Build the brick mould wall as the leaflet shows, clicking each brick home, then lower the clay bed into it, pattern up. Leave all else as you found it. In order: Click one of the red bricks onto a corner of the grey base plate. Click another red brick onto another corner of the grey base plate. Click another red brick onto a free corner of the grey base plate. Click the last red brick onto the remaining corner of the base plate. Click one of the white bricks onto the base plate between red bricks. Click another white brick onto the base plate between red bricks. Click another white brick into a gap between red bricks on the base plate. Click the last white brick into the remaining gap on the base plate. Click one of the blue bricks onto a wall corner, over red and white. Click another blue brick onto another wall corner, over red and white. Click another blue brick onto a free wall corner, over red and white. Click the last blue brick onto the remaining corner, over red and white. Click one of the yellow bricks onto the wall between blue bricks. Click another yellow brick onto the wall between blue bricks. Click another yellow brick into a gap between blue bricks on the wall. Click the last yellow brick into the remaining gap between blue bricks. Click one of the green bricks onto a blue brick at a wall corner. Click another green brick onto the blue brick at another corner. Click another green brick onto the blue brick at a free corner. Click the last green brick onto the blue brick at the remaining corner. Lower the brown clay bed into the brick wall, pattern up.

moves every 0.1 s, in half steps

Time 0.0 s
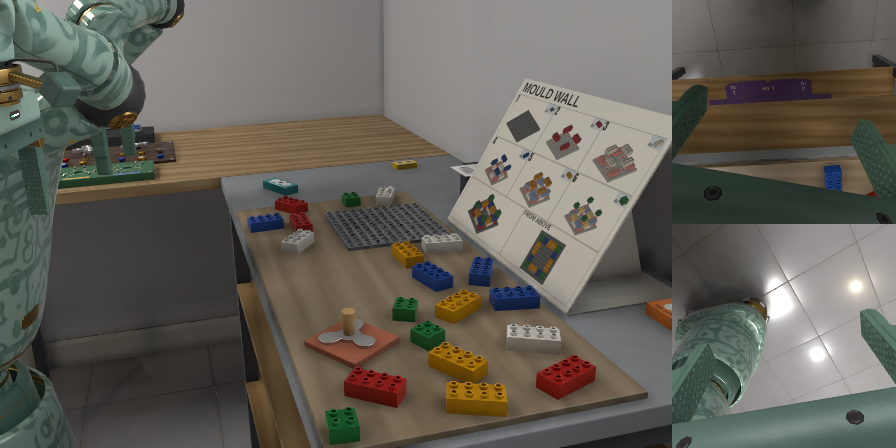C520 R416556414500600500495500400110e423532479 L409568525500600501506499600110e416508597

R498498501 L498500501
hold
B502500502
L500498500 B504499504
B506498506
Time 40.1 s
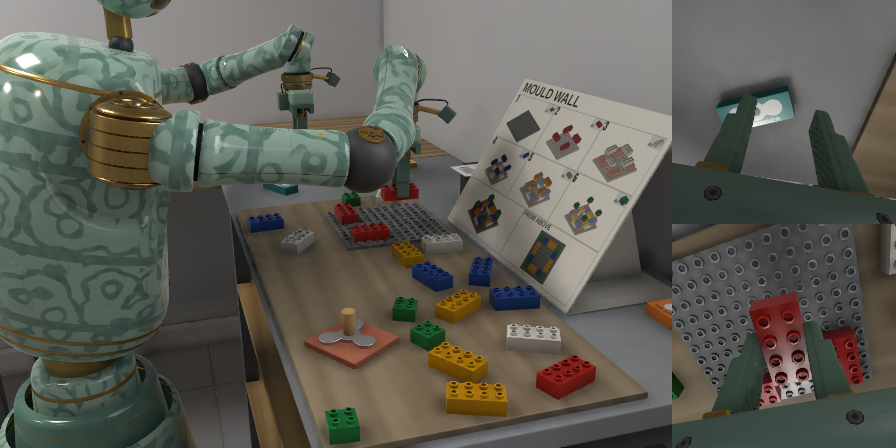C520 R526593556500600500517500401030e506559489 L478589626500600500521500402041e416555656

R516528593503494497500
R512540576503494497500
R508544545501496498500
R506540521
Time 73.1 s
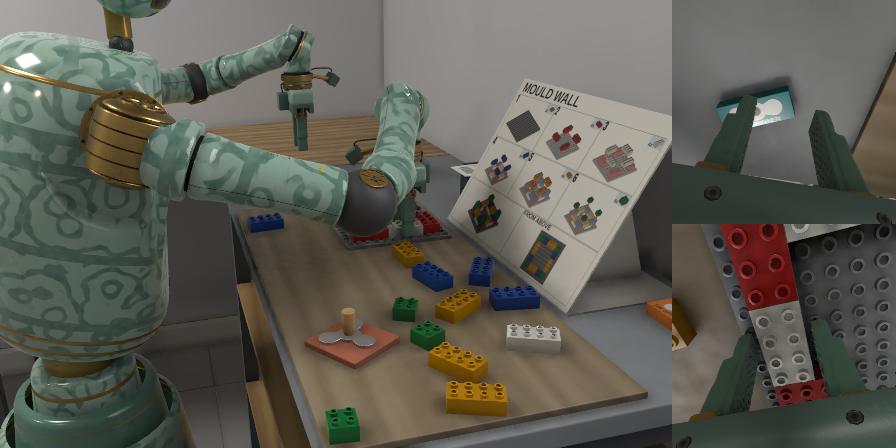C520 R526607542501600500477500597041e506571473 L478589626500600500521500402041e416555656

hold
R498494501 L499496498500498500500
R498478501 L505488495500490500500
R499456498 L512480491500480500500
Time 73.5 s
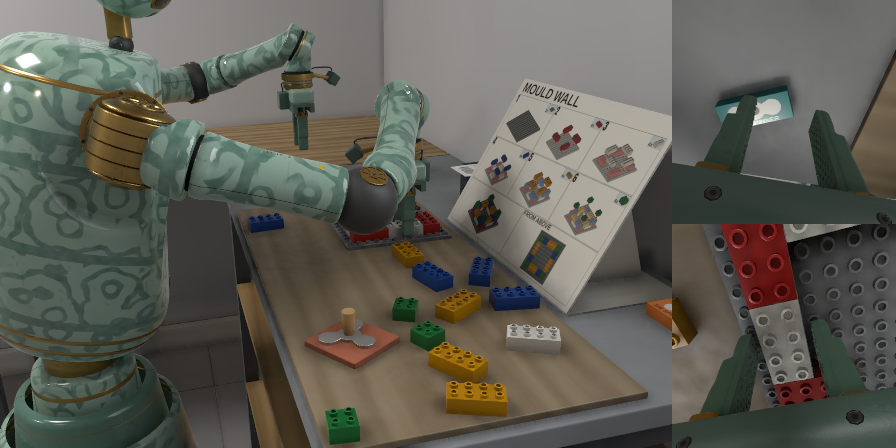C520 R525605542501600500477500597041e506570473 L479588625500600500524500403041e416554656

R503430487 L524476481500470500500
R507414473 L537478469500464500500
R517416446502500501500 L553482459500462500500
R525432421 L562488454500462500500
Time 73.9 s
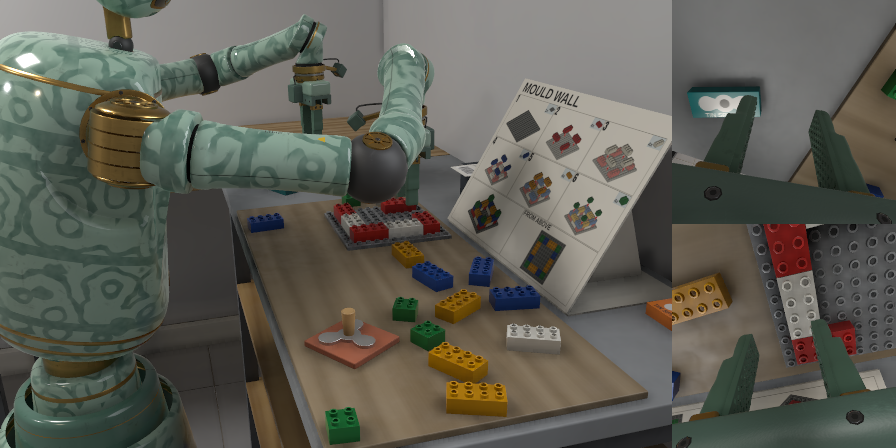C520 R527589536501600500477500597041e509557468 L487583620500600500547500412041e425549652

R528454404e496452416 L565492450500462500500e568490459
R531472397e489462412 L565494450499462498500
R531486392 L568498451499462498500
R533496390 L570502450500462500500
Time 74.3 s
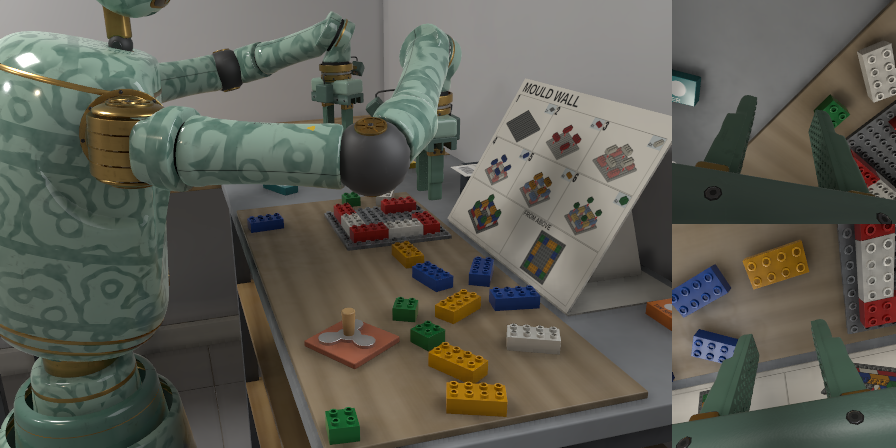C520 R535582514501600501477499597041e507550449 L501582610500600500570500429041e439546643

R533502390498500501500 L567510449500462500500
R533502390 L566516452501462498500
R529508397498500501500 L559528457501462498500
R527512408 L554540461499462498500
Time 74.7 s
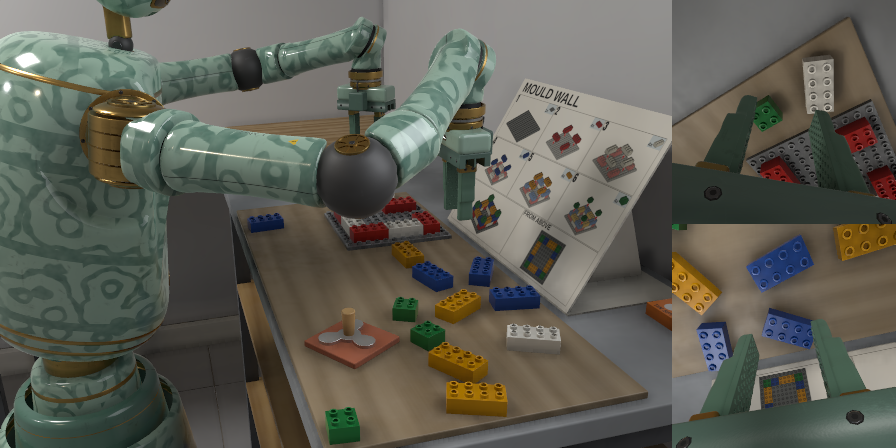C520 R542583491500600501477499597041e502552435 L515586600500600501587500451041e451545631

R519518433 L540548471499462498500
R512522458 L524550483500464500500
R505514480 L511542493500470500500
R500504494 L505532497499476498500
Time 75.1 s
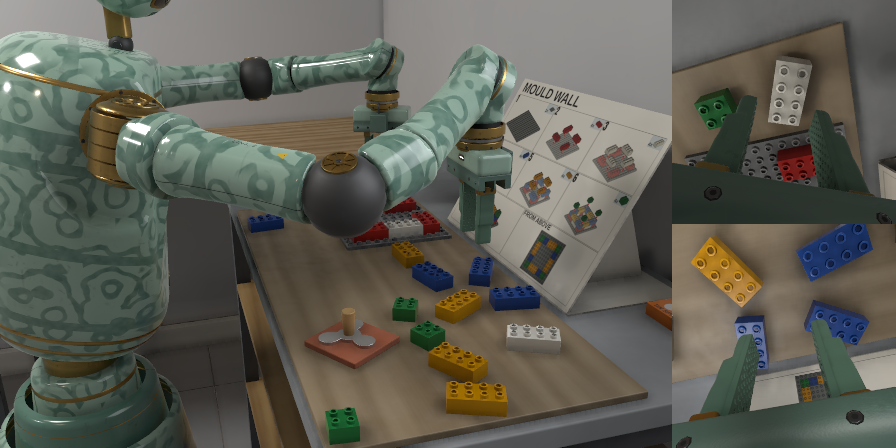C520 R546587481500600500477500597041e499554429 L521596595500600501597501475041e456549625

L499518498499486498500
hold
hold
L500498500
hold
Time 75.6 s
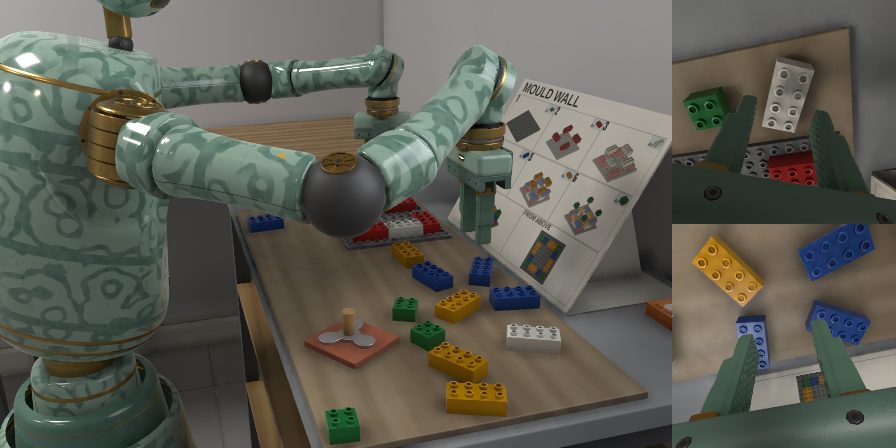C520 R546587481500600500477500597041e499554429 L522598595500600500598500481041e456551625

hold
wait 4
L501510496
L502520493500502500500
L500528494
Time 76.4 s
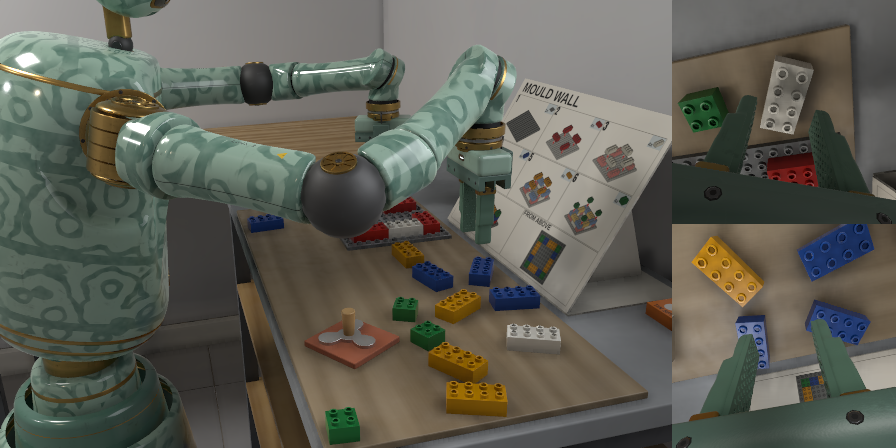C520 R546587481500600500477500597041e499554429 L522600594500600500598500481041e456552624

L499530498500502500500
L500530500
L500530500
L498524501
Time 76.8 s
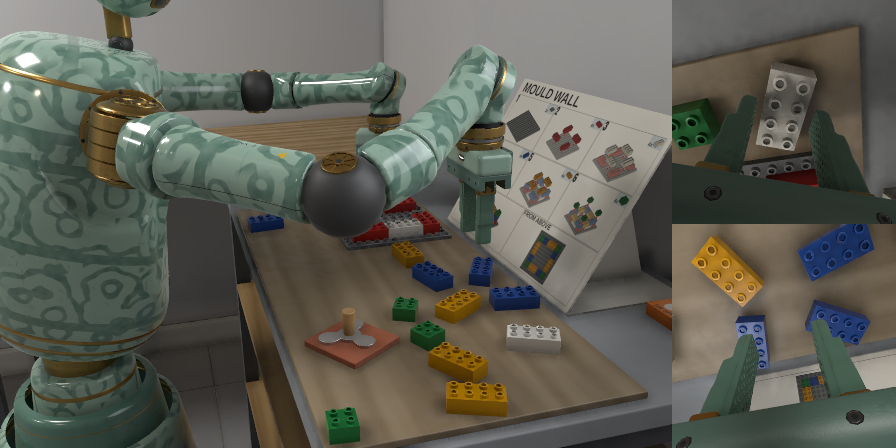C520 R546587481500600500477500597041e499554429 L522607594500600500598500480041e456556623

L498516501
R498498501
hold
hold
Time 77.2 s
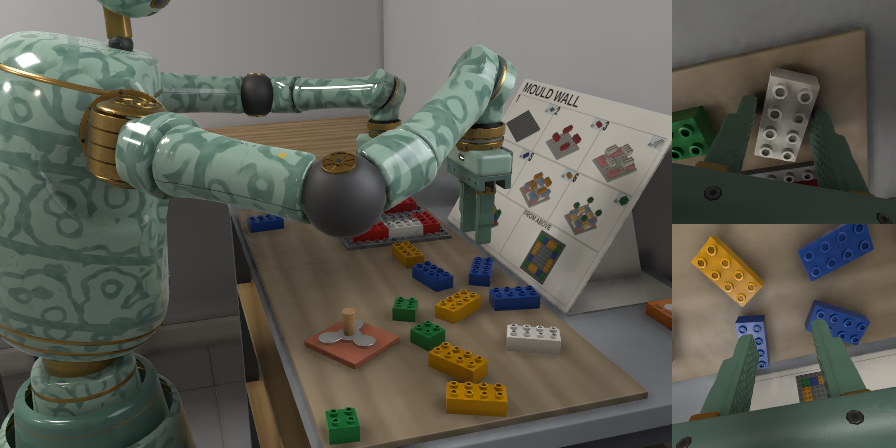C520 R546587481500600500477500597041e499554429 L522609594500600500598500480041e456557623

L498498499500500500460
hold
hold
hold
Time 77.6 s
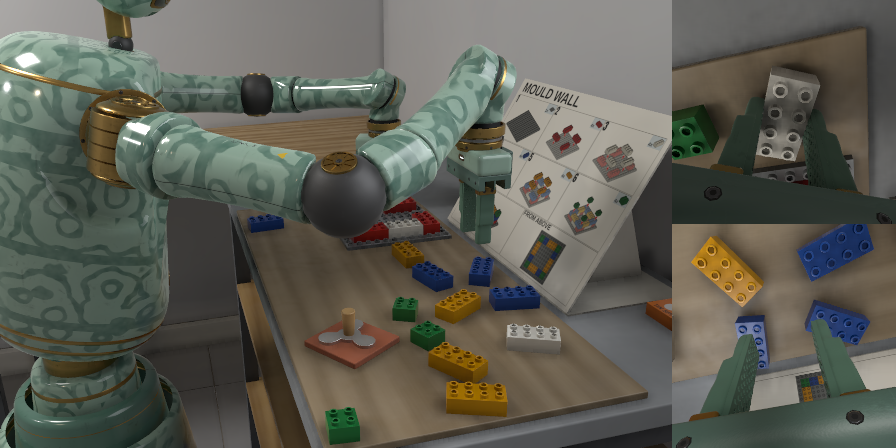C520 R546587481500600500477500597041e499554429 L522609594500600500598500480030e456557623

L500488500500498500500
L501470498500492500500
L506452482500486500500
L512442460500478500500
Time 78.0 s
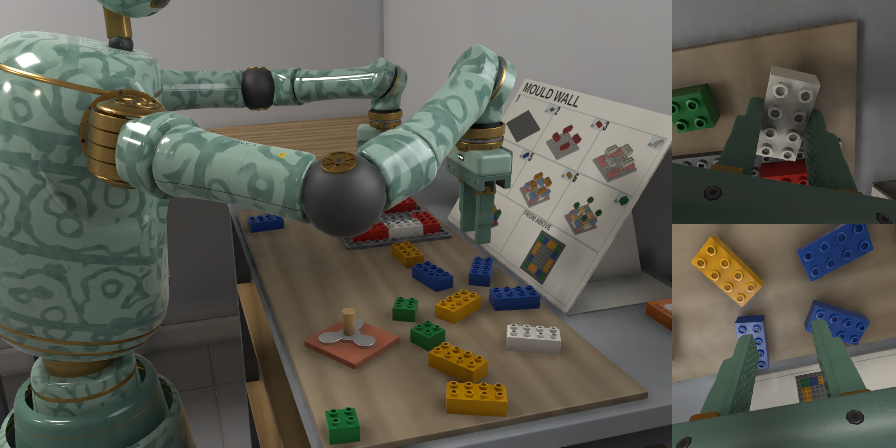C520 R546587481500600500477500597041e499554429 L523602592500600500599500487030e457554623

L522446434500474500500
L529466414500472500500
R500500500 L533486404500472500500
L531500407500470500500
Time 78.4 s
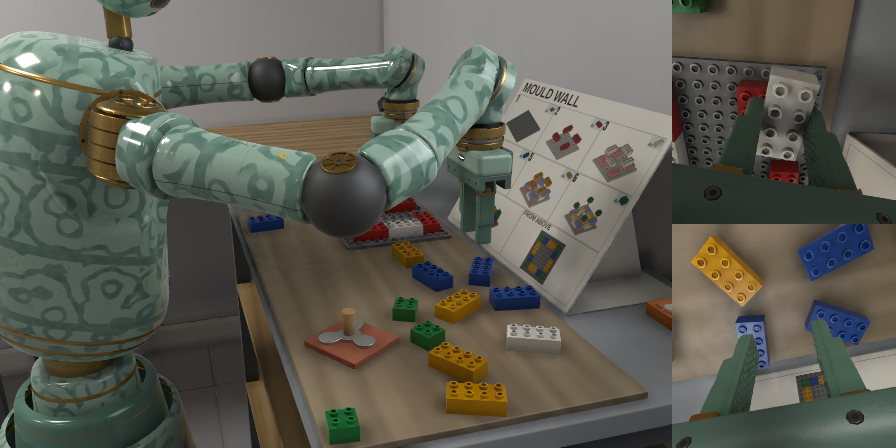C520 R546587481500600500477500597041e499554429 L530596574500600500600500508030e464547608

L525508423499474498500
L519516445499478498500
L511516470499484498500
hold
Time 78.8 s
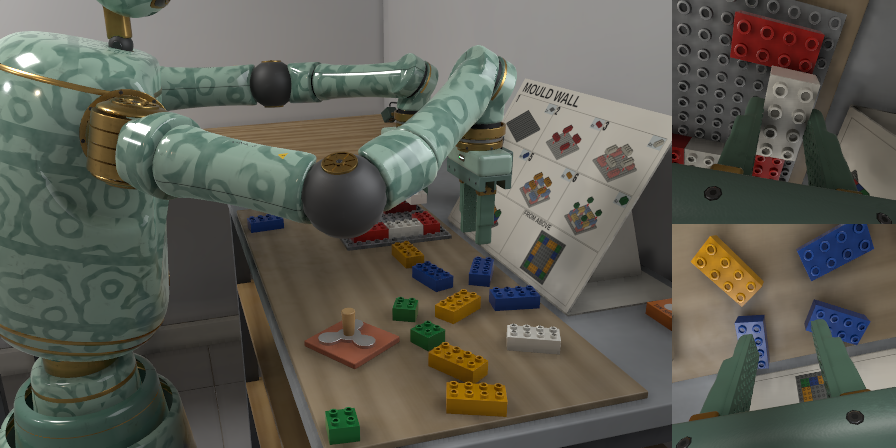C520 R546587481500600500477500597041e499554429 L533599564500600500597500523030e467548594

hold
hold
hold
L498498494501502502500
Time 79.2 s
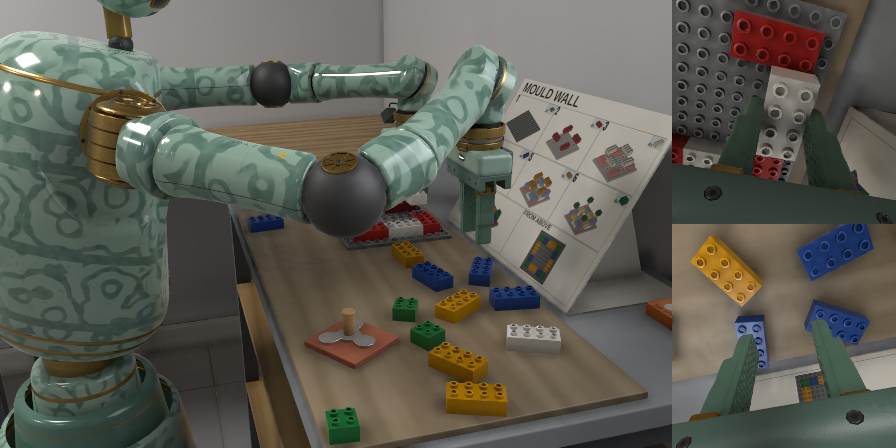C520 R546587481500600500477500597041e499554429 L533599564500600500597500522030e467548594

L499500490502504501500
L500510494509502502500
L498518501515500502500
L498516501511500501500
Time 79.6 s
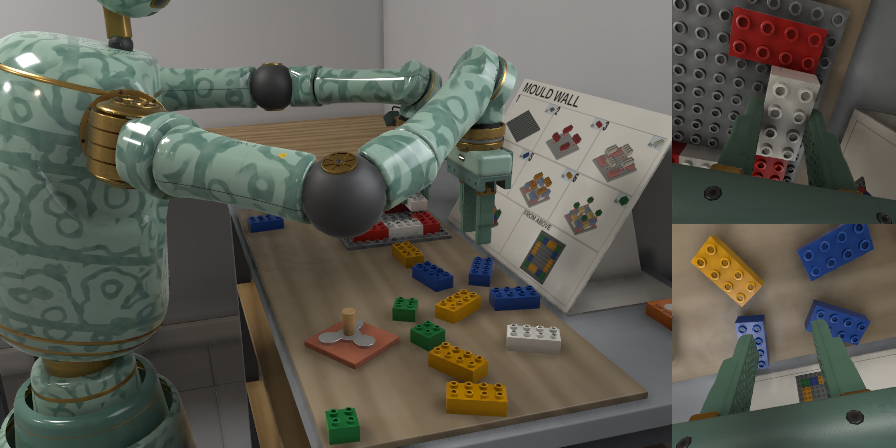C520 R546587481500600500477500597041e499554429 L533602563498600507598500521030e468548589

L499508498
L499504498
L499502496498500501500
L499504496491500498500
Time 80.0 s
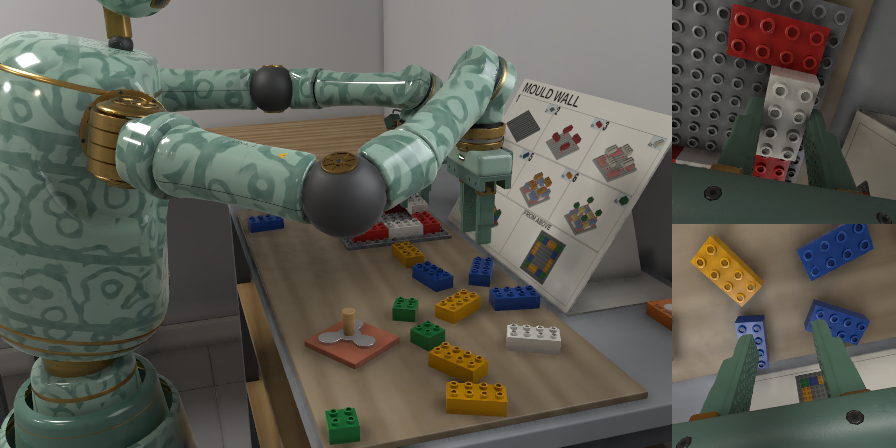C520 R546587481500600500477500597041e499554429 L534603562498600507598500521030e468549588

L499508498487500497500
L499514502
L501516502
L501510502
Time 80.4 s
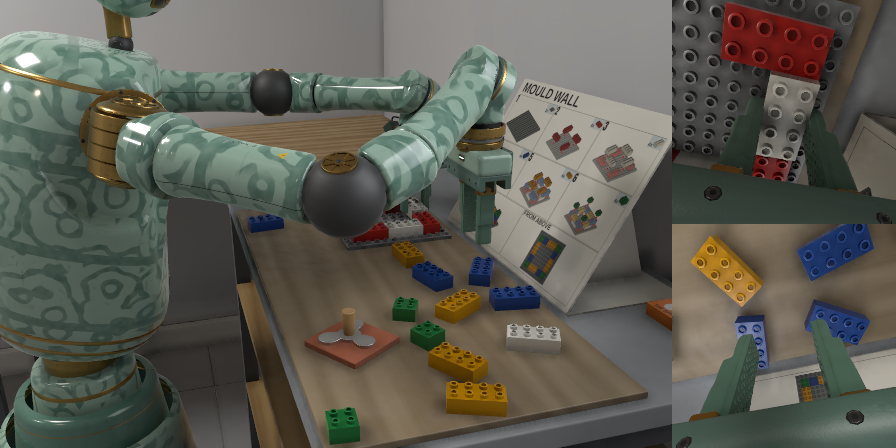C520 R546587481500600500477500597041e499554429 L534606562499600501598500521030e468551591

L498504501
hold
L496502499
hold
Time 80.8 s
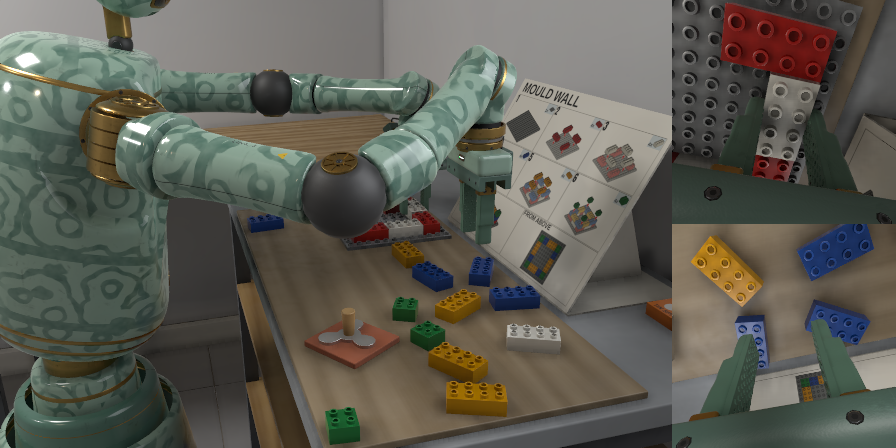C520 R546587481500600500477500597041e499554429 L534607562500600502598500521030e468552591

L498502501
L498506501
L498512501
L499520502500500500500
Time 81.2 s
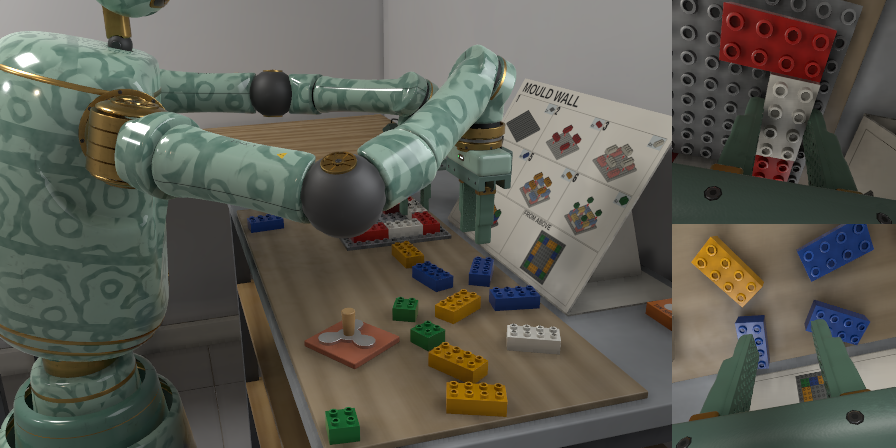C520 R545587481500600500477500597041e499554429 L534607562500600501598500521030e468552591

L499526502
L499528502
L498520501
L498512501
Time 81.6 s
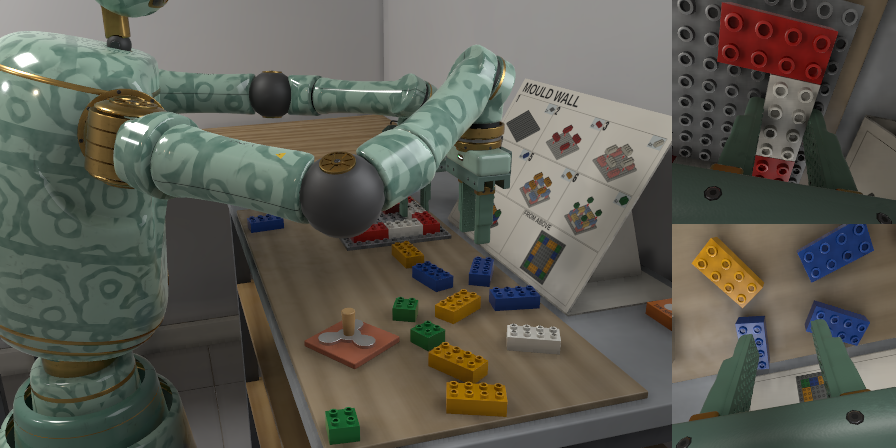C520 R545587481500600500477500597041e499555429 L534608562501600501598499521030e467553591

L498504501
L498502501
hold
hold
hold
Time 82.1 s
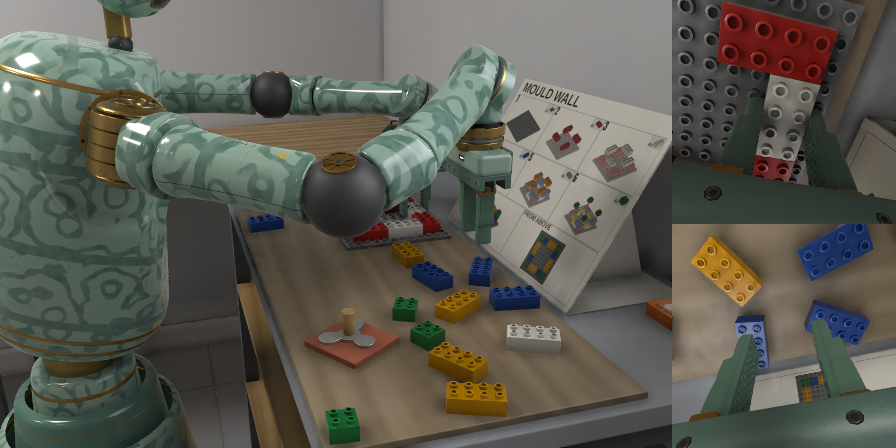C520 R546587481500600500477500597041e499554429 L534608562500600501598499521030e467553592

L498502501501500502511
hold
hold
hold
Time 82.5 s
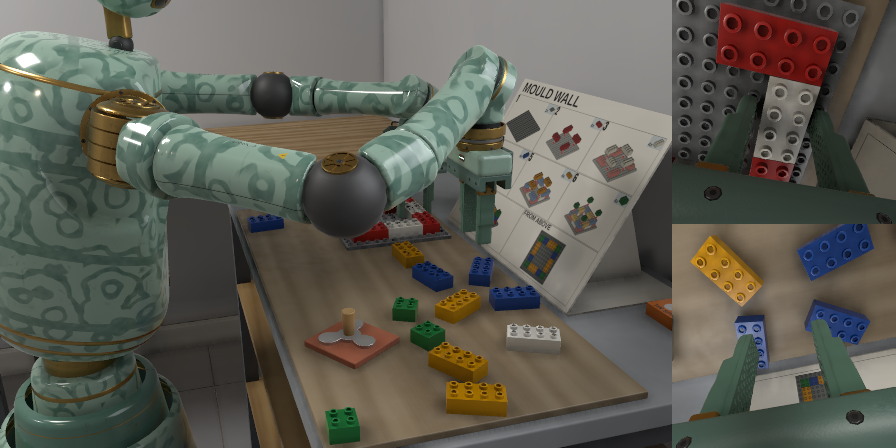C520 R546587481500600500477500597041e499554429 L534608562499600501598500521041e468553591

R498496499 L498494501
R501486487500502500500 L500478500
R507476471500506500500 L498458501
R513476447500514500500 L493436506
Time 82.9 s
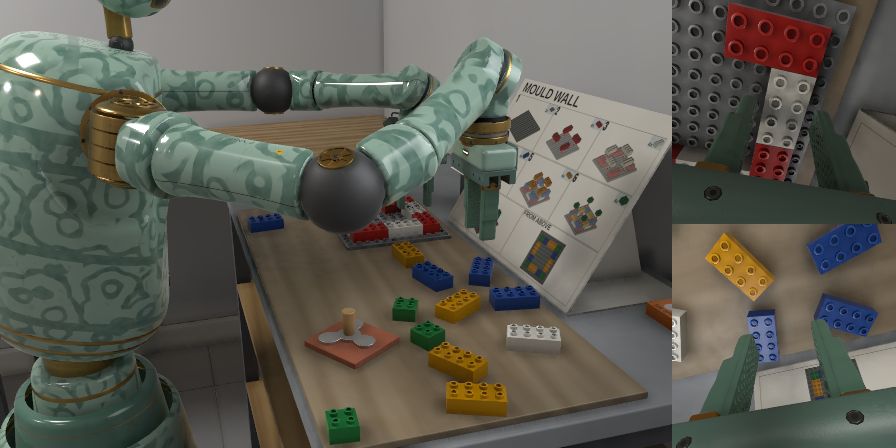C520 R547584477500600500480500598041e498553428 L533602562499600501598500521041e468550591

R519482425500520500500 L488422518
R525490407500526500500 L475422540e489454561
R527498400500530500500 L464430561
R526514402500534500500 L455450580
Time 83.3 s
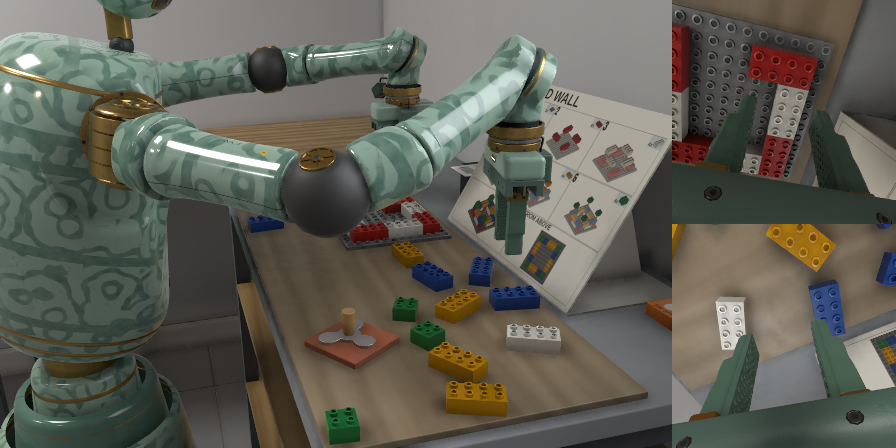C520 R553583458500600501500499600041e494551422 L528587572500600502598500521041e465542603

R525532407498534501500 L449466590498500501500
R519554425498528499500 L446482593
R514566451498522499500 L447492595
R507562473499516498500 L445498595
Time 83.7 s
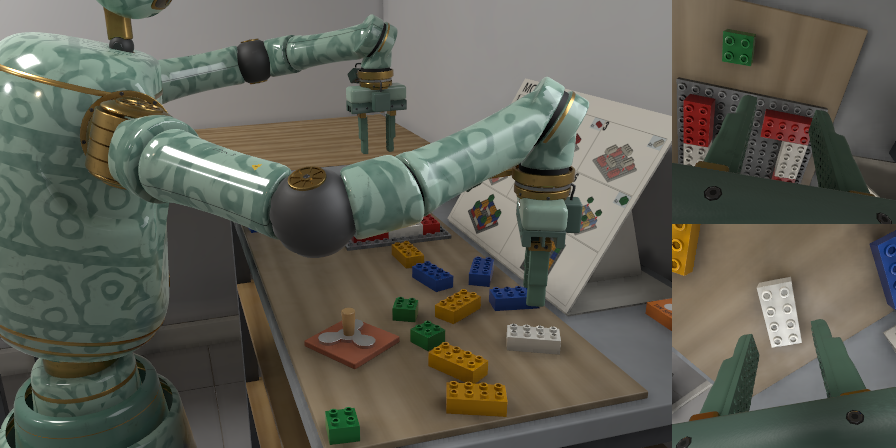C520 R557595444499600500520500598041e491555418 L517583592501600501598499521041e456540624

R501546489499508498500 L444500593
R499524498499504498500 L445500595
L447502595
L445504595
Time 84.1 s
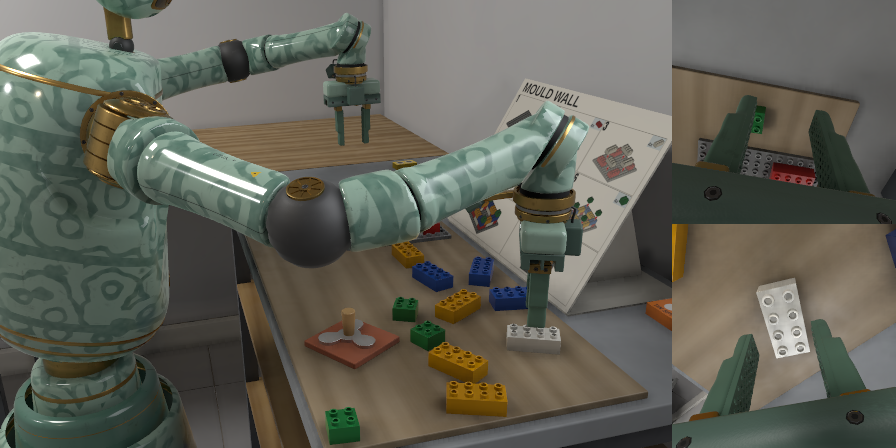C520 R557600443500600500522500597041e490558418 L505583611500600501598500521041e442541640

L446506593
L450510586
L456514576500500500500
L469518556
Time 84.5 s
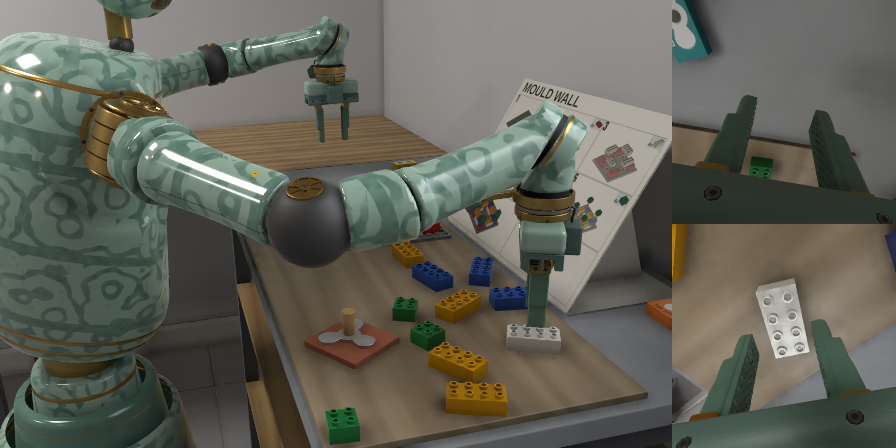C520 R557599443500600500522500597041e490558418 L495586629500600500598500521041e429544650

L480522534
L491514515
hold
hold
hold
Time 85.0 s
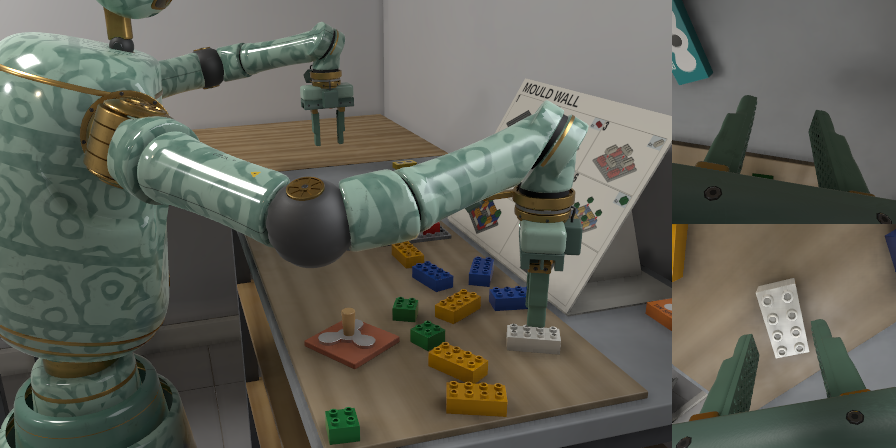C520 R557599443500600500522500597041e490558418 L494588632500600500598500521041e425546652

R498514501
R497528503
R499534502
R498530501
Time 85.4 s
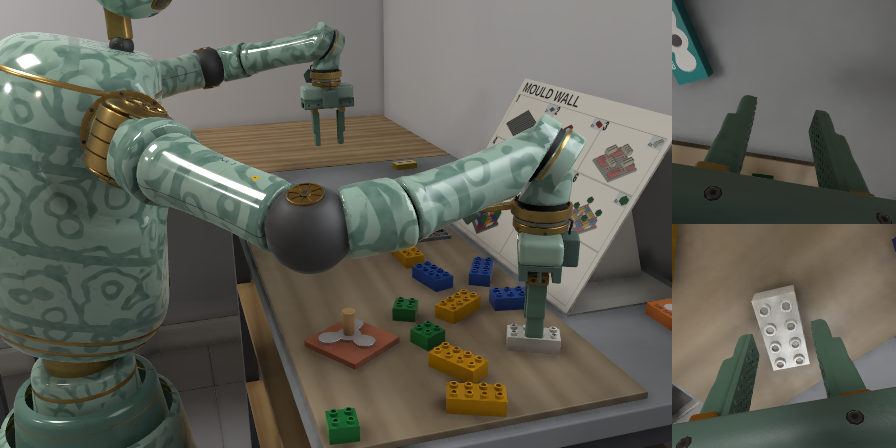C520 R557604444500600500522500598041e489560418 L494588632500600500598500521041e425546652

R498524499
R499516498
R500508500
L498500501
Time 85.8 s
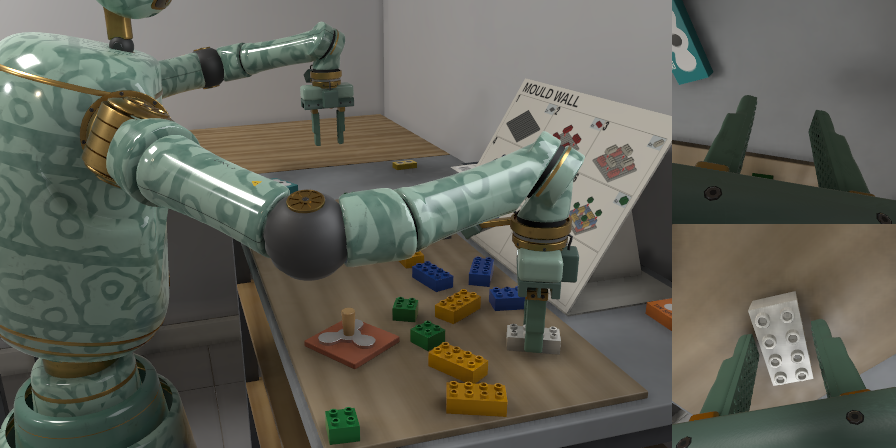C520 R557608444500600500522500597041e489561418 L494588632500600500598500521041e425546652

hold
hold
R500498500500500500460
hold
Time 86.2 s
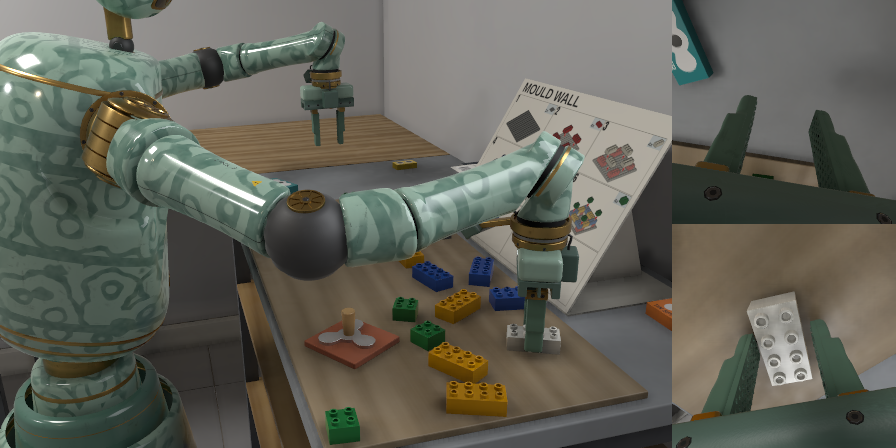C520 R557608444500600500522500597030e489561418 L494589632500600500598500521041e425546652

hold
hold
R498496501
R497480503
R494460510500498500500
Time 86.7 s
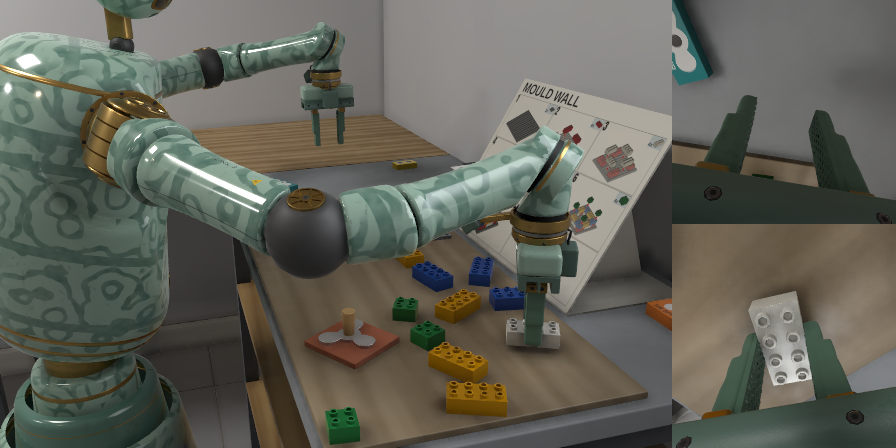C520 R557606444500600500522500598030e489561418 L494589632500600500598500521041e425546652

R487448530
R479446555500496500500
R473458579
R469470595501496502500
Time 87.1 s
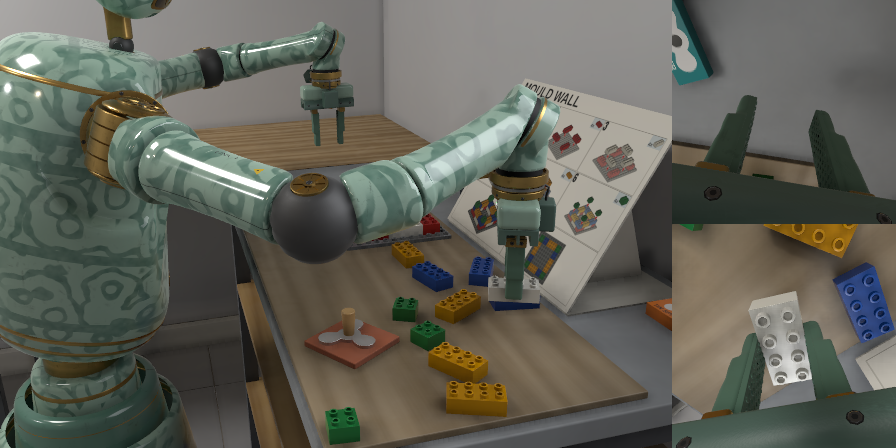C520 R552596457501600500520500598030e491557419 L494589632500600500598500521041e425546652

R465484600501494502500
R463492601501492502500
R463496603502490501500
R465500602502488499500
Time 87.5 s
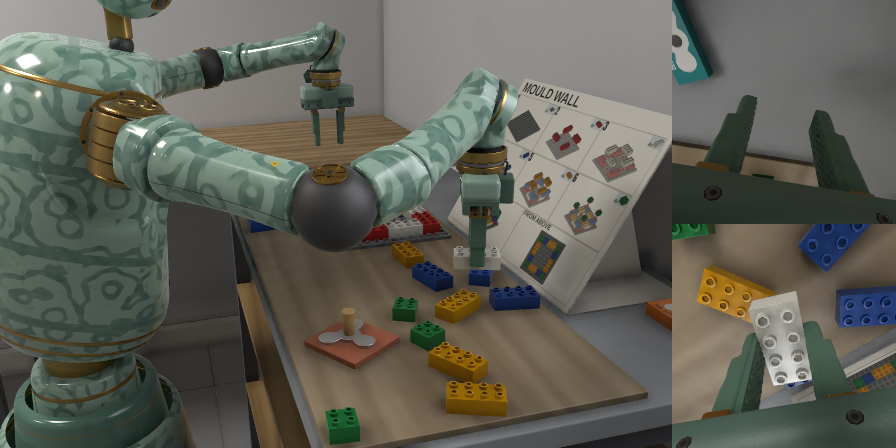C520 R544594479500600500513500599030e496557425 L494589632500600500598500521041e425546652

R465500602500488500500
R465500602501488502500
R463498603502486501500
R463500603502484499500
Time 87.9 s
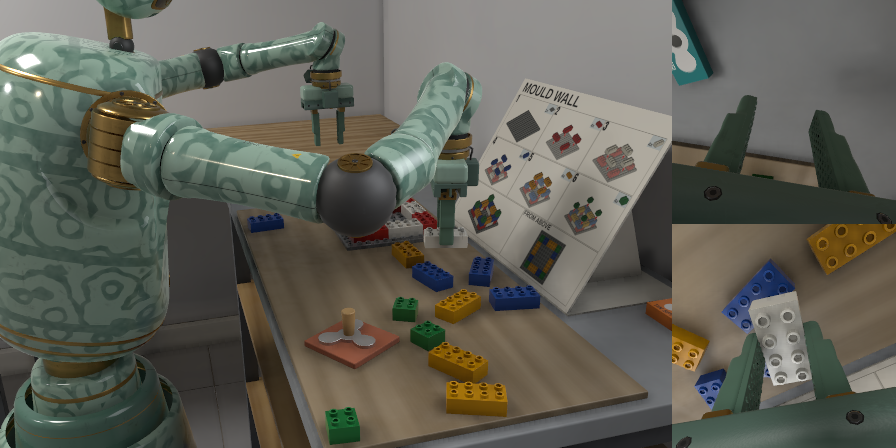C520 R536594501500600500504500600030e502557436 L494589632500600500598500521041e425546652

R465498602502484499500e527508569
R465498602502484499500
R465500602502486499500
R463500603502486499500
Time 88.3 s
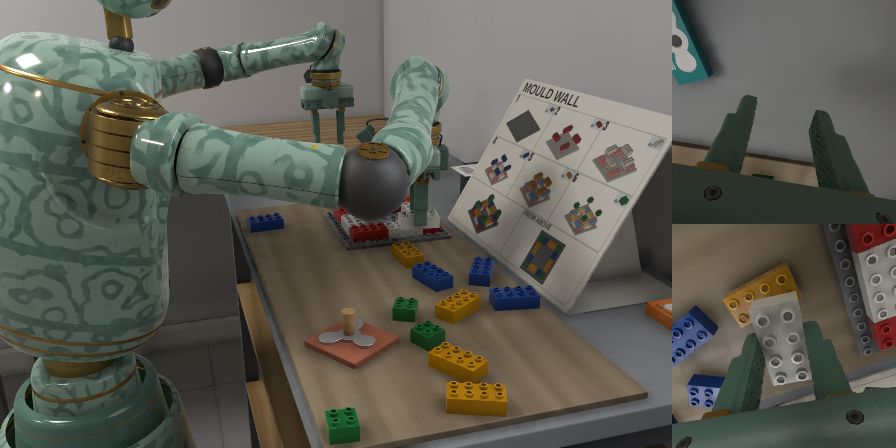C520 R529594522500600501492499600030e507558452 L494589632500600500598500521041e425546652

R465498602502488499500
R465498600502490499500
R465500600502490499500
R465500600502490499500e498504594
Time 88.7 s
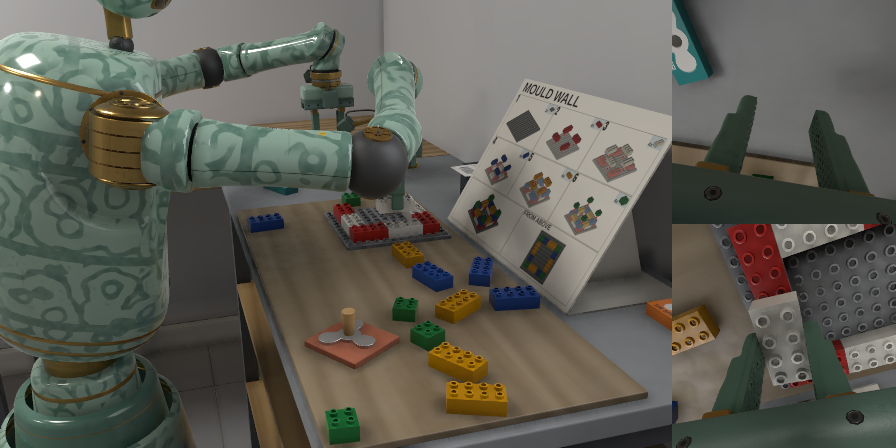C520 R521594544500600501484499599030e509557470 L494589632500600500598500521041e425546652

R465500602502492499500e491504598
R465504600502494499500e484504597
R467508594502496499500e480504588
R472514582502496499500e477508578
